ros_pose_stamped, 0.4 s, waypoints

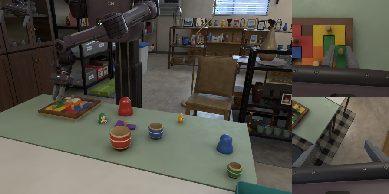R 303 -511 390, 64 22 -73, 54 -81 23, 110. L 464 -111 51, 50 -2 -87, -5 -100 0, 24. Base. Camera 1236 663 446, -87 -34 -36, -37 93 0
right_pose: {position: {x: 0.3026, y: -0.5112, z: 0.3904}, orientation: {x: 0.879, y: 0.306, z: 0.366, w: 0.001}}
right_gripper: {position: 0.1100}
left_pose: {position: {x: 0.4637, y: -0.1106, z: 0.0513}, orientation: {x: 0.966, y: -0.025, z: 0.257, w: 0.005}}
left_gripper: {position: 0.0237}
base: {forward: 0.0000, left: 0.0000, turn_left: 0.000}

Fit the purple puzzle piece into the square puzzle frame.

right_pose: {position: {x: 0.3026, y: -0.5111, z: 0.3905}, orientation: {x: 0.879, y: 0.306, z: 0.366, w: 0.002}}
left_pose: {position: {x: 0.4697, y: -0.0451, z: 0.0899}, orientation: {x: 0.966, y: -0.029, z: 0.257, w: 0.006}}
left_gripper: {position: 0.0417}
base: {forward: -0.0001, left: -0.0001, turn_left: 0.000}
